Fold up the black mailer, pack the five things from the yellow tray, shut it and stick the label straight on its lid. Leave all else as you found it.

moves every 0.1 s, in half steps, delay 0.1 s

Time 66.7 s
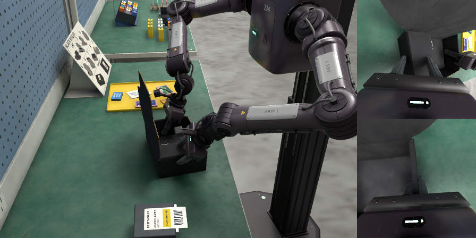C531 R483697550461591490475500597010e501598625 L499683496451578539498454589056e591602425

L498526504469486490480
L500528502469484490500
L498526498469484490470
L498526500470486492500
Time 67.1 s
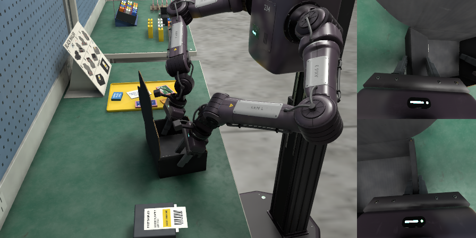C531 R483697550461591490475500597010e501598625 L498688495454588512483478596042e581608430

L498532506474490492490e446530535
L500534504480492493490e456524531
L500534500486494493493
L502542500494496496500
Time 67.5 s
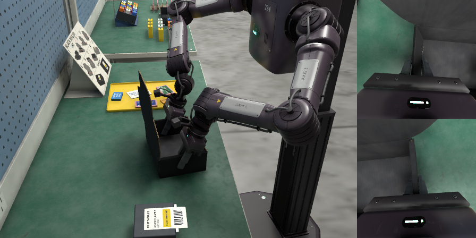C531 R483697550461591490475500597010e501598625 L498692493458590490474499597024e571614436

L504542496500498498490
L506530494502502498490
L507522490500502498490
L507520490500502500477
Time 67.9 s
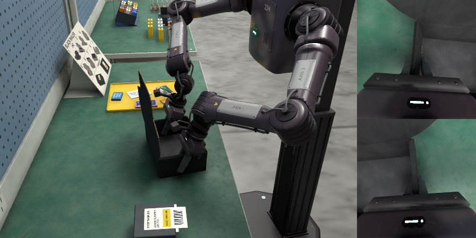C531 R483697550461591489475501597010e501598625 L498695493460591488473500596023e570615438

L505518490
hold
hold
hold
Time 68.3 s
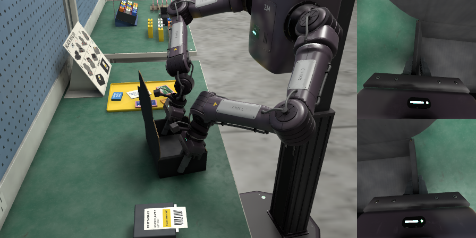C531 R483697550461591489475500597010e501598625 L499696492461591488473501596016e570615438

hold
L502516500500502504500
hold
hold
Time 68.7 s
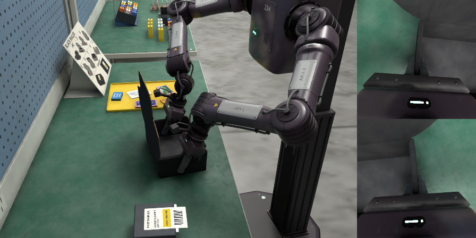C531 R483697550461591490475500597010e501598625 L499696491461591489473500596010e570615437

hold
hold
L502516502500502504508
L502518502
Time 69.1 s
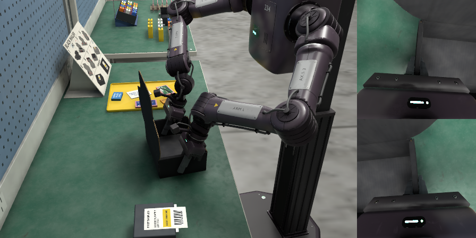C531 R483697550461591490475500597010e501598625 L499696491461591489473500596009e570615437

L502522502
L502526500500502504508
L500526500
L500526500
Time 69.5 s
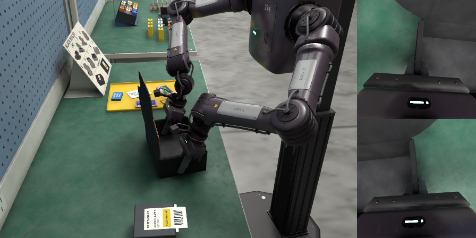C531 R483697550461591489475500597010e501598625 L499697491461592489473500596011e570615437

L500524500498502506508
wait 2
L500526500
L500528500
hold
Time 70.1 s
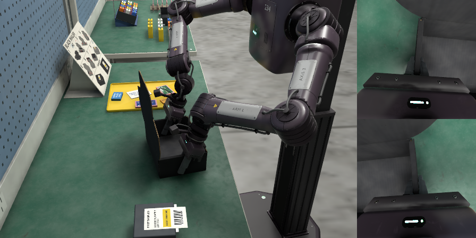C531 R483697550461591489475500597010e501598625 L499697491462592490473500596011e570615438

L498530500
hold
hold
hold
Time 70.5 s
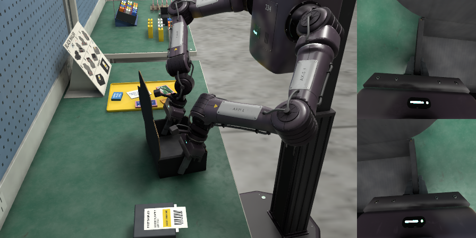C531 R483697550461591489475500597010e501598625 L499697491462592490473499596011e570616438

hold
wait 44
L500522498495502508490
L500516498
L500508498
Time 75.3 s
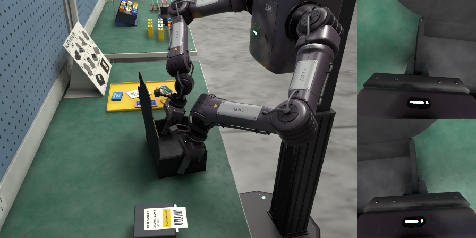C531 R483697550461591490475500597010e501598625 L499697491462592490473499596011e570616438

L500502498
L500502498
hold
hold
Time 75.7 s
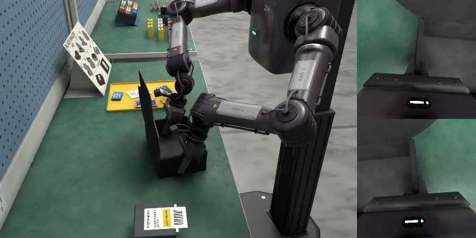C531 R483697550460591489475500597010e501598625 L499697491462592490473500596009e570615437

L498506500498500506497
L498510500
L500514500
L500520498
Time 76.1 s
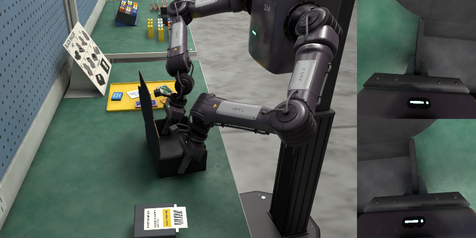C531 R483697550461591489475500597010e501598625 L499697491462592490473500596009e570615437

L500524498
L500526498497500508509
hold
hold
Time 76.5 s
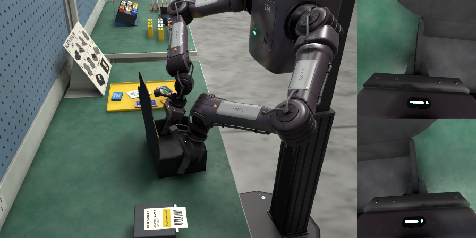C531 R483697550461591489475500597010e501598625 L499697491463592490473500596010e570615438

L500524498
hold
hold
R502506502500500504490 L500510498497502508490
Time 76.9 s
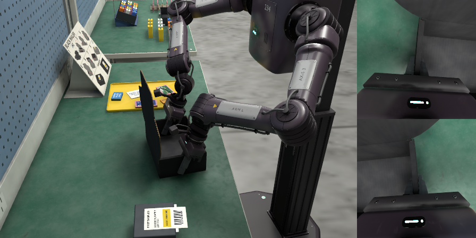C531 R483697550461591489475500597010e501598625 L499697491463592490473500596010e570616438

R500502502500498504500 L496498498
R482502499500496504500 L482496497497498508500
R460502493500494504500 L468498494500496506500
R450502491500492502500 L460500493500494506500
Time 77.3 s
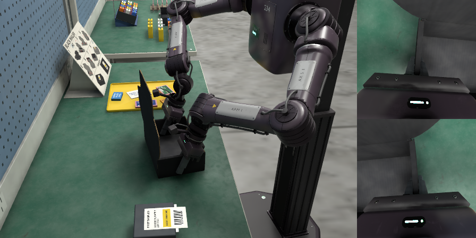C531 R480696550460591489473500596009e501598625 L497697491461592489473500596009e570616438

R446502493500492502500 L458500495498494504500
R446502493500494502500 L456500495498494504500
R448502493500494502500 L458498495500494504500
R448502491500494502500 L460498493500492504500
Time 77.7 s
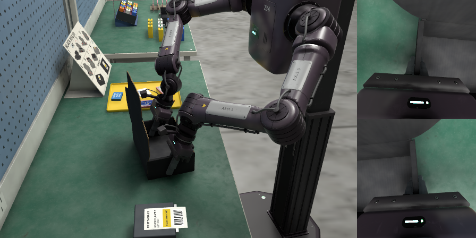C531 R469696547461591487469500595009e500596623 L488697489462591487468500595009e565616441

R452502491500494502513 L464500494498492504513
R472502496500496502500 L478500497
R492502501
hold
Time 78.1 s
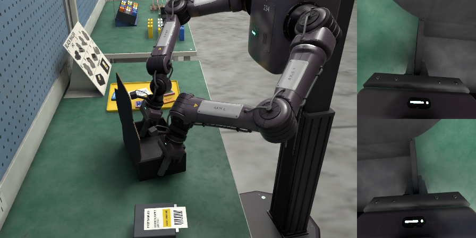C531 R461696546461591486465500594009e499595621 L482697488462591486465500594009e561617444

hold
hold
R502498504 L502496502
R502466502500500496500 L502462502502500496500
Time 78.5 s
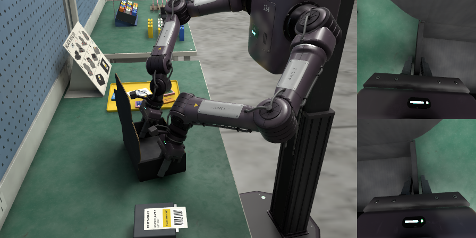C531 R460696546461591486465500594022e499595621 L482696488461591485465500594022e561617444

R502430502503500492500e492460501 L504424500505500492500
R502410502505500490500 L506412492505500490500e476466494
R505414510505500488540 L511422481507502490500e483450481
R511436545501504482540 L518440463514508493500e519440453
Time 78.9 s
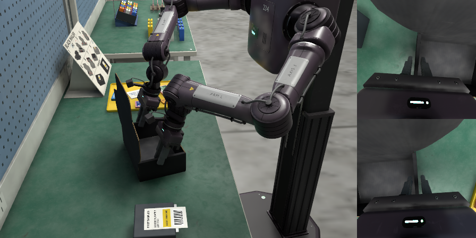C531 R461681546466593487465500594022e498588622 L482681487466593489465498594022e558613443

R519464583500508476540 L527458450524514498500e560446438
R523486606500506476540 L532468442530518500500
R523498614499504480533 L532472436530518500500
R521504614501506482500 L532474434530518500500
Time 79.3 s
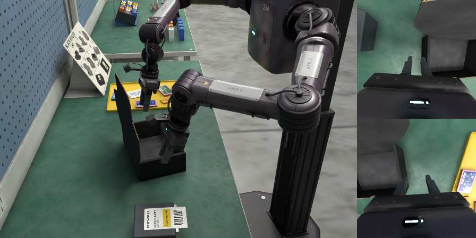C531 R464674565481598488469505595056e502582635 L487672475468594510475482595022e570601431

R521508614503508482500 L530474438528518500500
R521508614503508484500 L519484461516510501500
R519508613505510488500
R519508615507516490500
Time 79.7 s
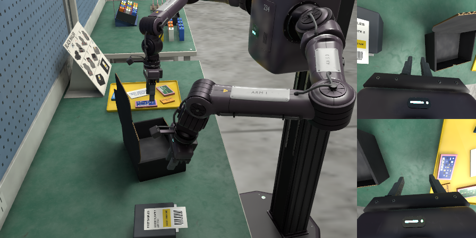C531 R469676590493599491476507597068e512581652 L492668465469591527485467593022e584595424

R519510615507518490500 L502500502500500500500
R519512613511522491500
R519512603512524493500
R512508561508516497500
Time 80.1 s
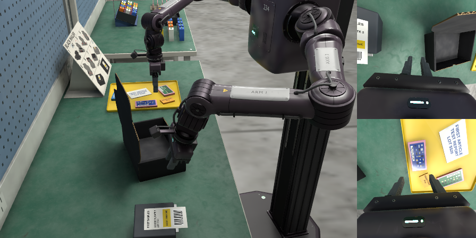C531 R472678615499600498491502600068e522581663 L492668465469591528485467593022e584595424

R505504520
hold
hold
L502498500
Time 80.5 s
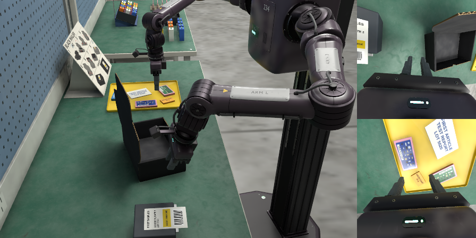C531 R473679620500600500496500600068e525581665 L492668465469591528485467593022e584595424

hold
hold
R504498500
hold
R502498500
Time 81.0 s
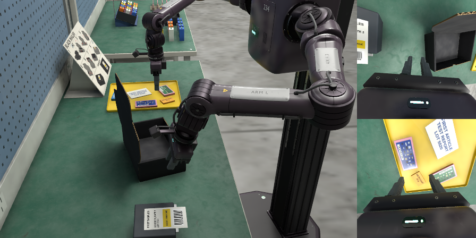C531 R474679620500600500496500600068e525581665 L492668465469591527485467593022e584595424

hold
hold
B500497505
B500490519
B501482534
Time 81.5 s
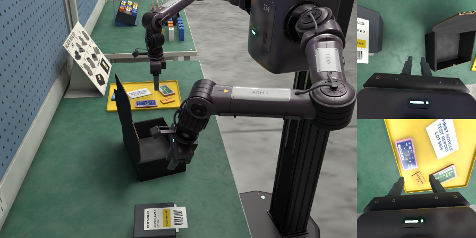C531 R473679619500600500495500600068e524581665 L493668464469591527484467593022e585595425

B501479539
B501482531
B500491514
hold
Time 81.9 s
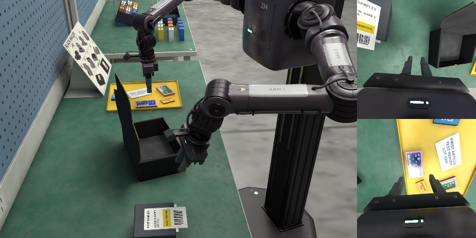C531 R464679614500600500484500599068e511581664 L500668462466591524474467591022e596595431

hold
hold
hold
hold
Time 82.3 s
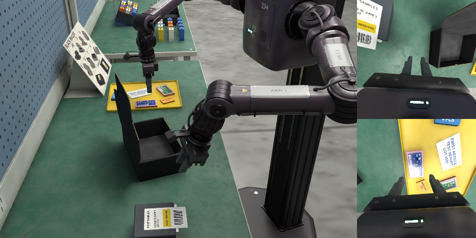C531 R465679613500600500485499599068e510581664 L500668461466591524474467591022e596595432

hold
hold
hold
hold
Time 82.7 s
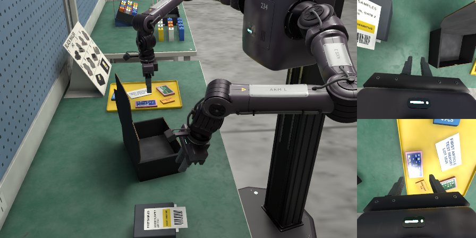C531 R464679614500600500485500599068e510581664 L500668462467591524475467591022e596595432

R508526501500502500500
R514554501500504500500
R516562501500504500500
R514556501
